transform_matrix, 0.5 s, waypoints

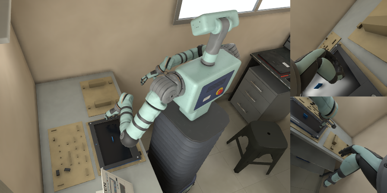R 327 42 995, 2 3 -100, 53 84 3, 81, tips 13 -10 103, 18 89 104, 3 89 106. L 295 362 861, 0 0 -100, -26 -97 0, 0, tips 15 -29 90, 15 -47 92, 5 -36 57. Base. Camera -448 761 2005, 51 -45 -73, -59 -80 9
right matrix: -0.845 0.535 0.018 0.327 0.535 0.845 0.026 0.042 -0.001 0.032 -0.999 0.995; gripper: 0.081; thumb: 0.013 -0.010 0.103; index: 0.018 0.089 0.104; middle: 0.003 0.089 0.106
left matrix: 0.965 -0.262 -0.001 0.295 -0.262 -0.965 -0.002 0.362 0.000 0.002 -1.000 0.861; gripper: 0.000; thumb: 0.015 -0.029 0.090; index: 0.015 -0.047 0.092; middle: 0.005 -0.036 0.057
base: 0.000 0.000 0.000

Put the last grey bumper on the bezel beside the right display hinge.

right matrix: -0.845 0.535 0.018 0.327 0.535 0.845 0.026 0.041 -0.001 0.032 -0.999 0.995; middle: 0.004 0.089 0.106
left matrix: 0.965 -0.262 -0.001 0.296 -0.262 -0.965 -0.004 0.280 0.000 0.004 -1.000 0.855; thumb: 0.015 -0.032 0.089; index: 0.015 -0.044 0.091
